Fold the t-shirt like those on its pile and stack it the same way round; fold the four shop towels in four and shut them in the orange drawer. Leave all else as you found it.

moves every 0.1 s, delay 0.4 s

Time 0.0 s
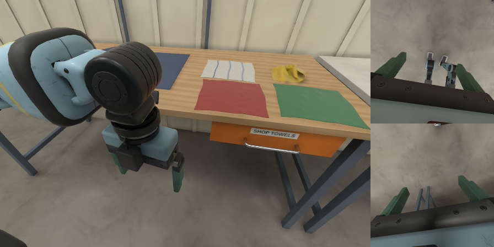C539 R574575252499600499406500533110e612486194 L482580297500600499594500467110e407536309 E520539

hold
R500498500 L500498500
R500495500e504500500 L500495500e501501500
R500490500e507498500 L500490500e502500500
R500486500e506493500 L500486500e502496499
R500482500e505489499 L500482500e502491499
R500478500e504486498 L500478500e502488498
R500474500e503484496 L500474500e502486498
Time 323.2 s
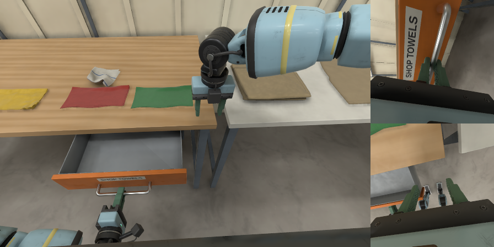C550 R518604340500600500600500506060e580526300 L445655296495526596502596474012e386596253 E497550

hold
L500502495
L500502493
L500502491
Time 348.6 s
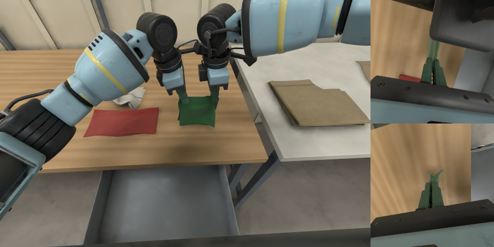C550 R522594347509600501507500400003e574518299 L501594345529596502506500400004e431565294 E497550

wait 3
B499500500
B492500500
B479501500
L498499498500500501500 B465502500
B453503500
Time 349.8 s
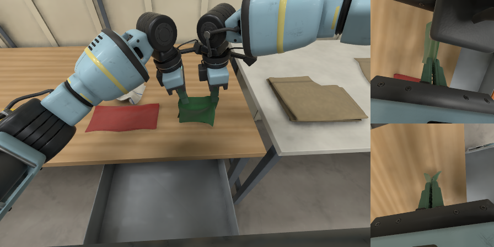C551 R522595347509600500506500400003e574518298 L501595345529596501506500400004e431565293 E497550

B456503500
B467502500
B481501500
hold
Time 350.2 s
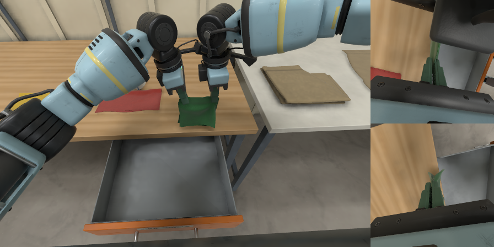C550 R522594347509600501506500400003e574518299 L501594345529596502506500400004e431565294 E497550

hold
hold
hold
hold
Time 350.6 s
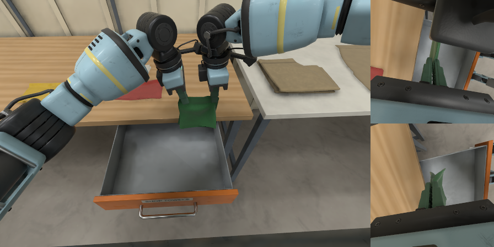C550 R522594347509600501506501400003e574518299 L501594346529596502506501400004e431565295 E497550

hold
hold
hold
hold
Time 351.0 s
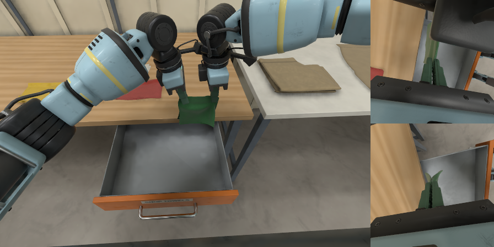C550 R522595347509600501506500400003e574518299 L501594345529596502506500400004e431565294 E497550

hold
R500500500500500500500 L500500500500500500500
hold
hold
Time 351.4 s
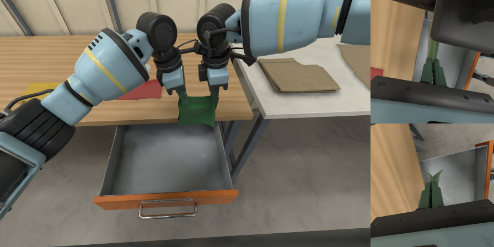C550 R522594347509600501506500400003e574518299 L501594345529596502506500400004e431565294 E497550

hold
hold
hold
hold
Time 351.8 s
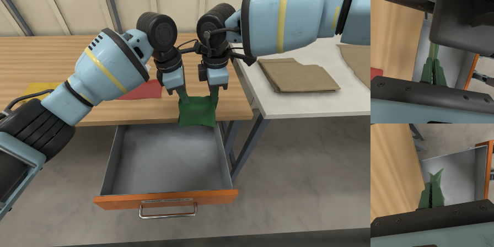C550 R522594347509600501506500400003e574518299 L501594345530596502506500400004e431565294 E497550

hold
hold
hold
hold
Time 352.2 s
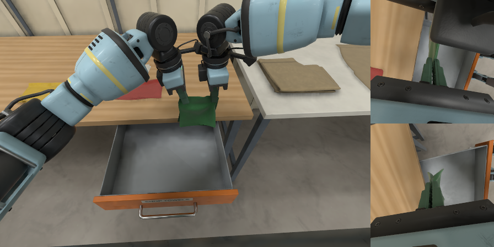C550 R522594347509600501506500400003e574518299 L501594345529596502506500400004e431565294 E497550

hold
hold
hold
hold
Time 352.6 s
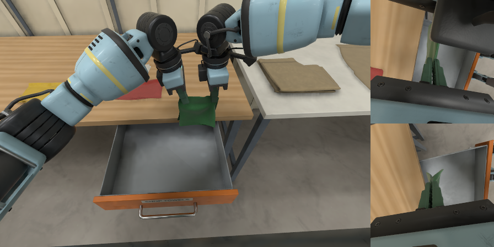C550 R522594347509600501506500400003e574518299 L501594345529596502506500400004e431565294 E497550

hold
hold
hold
hold
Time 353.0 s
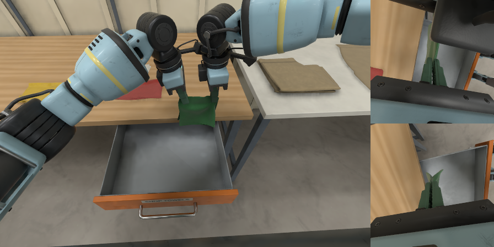C550 R522594347509600501506500400003e574518299 L501594345529596502506500400004e431565294 E497550

hold
R500504502501500500500 L499504502501500500500
R500508504 L499509504502499500500
R500514506502499499500 L499515506502499500500
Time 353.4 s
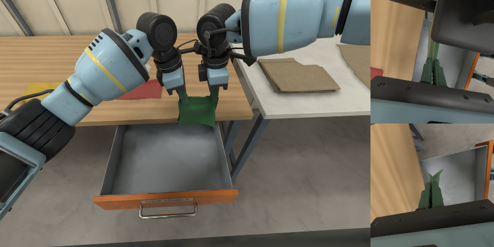C550 R522594347509600501506500400003e574518299 L501594345529596502506500400004e431565294 E497550

R500518508504499499500 L499519508503500500500
R500521508504500500500 L499522509504500501500
R500521508504501500500 L499522508505500501500
R500521507504501500500 L499522507504500500500
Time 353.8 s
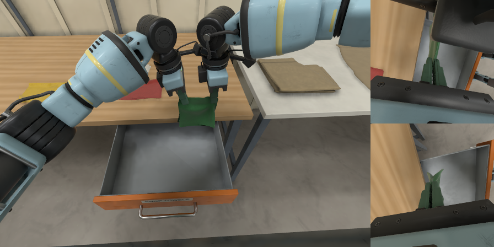C550 R522596348508600502506501400003e574519300 L501596346530595503507502400004e431566294 E497550

R500521506505500500500 L499521507504501500500
R500521506505500500500 L499522506504501501500
R500522505504501500500 L499522505505500501500
R500521504504501500500 L499522504505500501500
